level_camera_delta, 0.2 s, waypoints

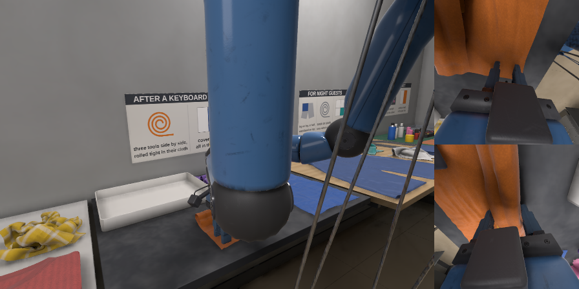R 45 368 723, 0 100 0, -51 0 86, 60. L 2 375 580, 0 100 1, 51 0 -86, 30. Base. Camera 388, -1 20 98, 100 4 0

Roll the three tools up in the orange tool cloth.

R499500502500500500494 L500500500500500500501 B500500500
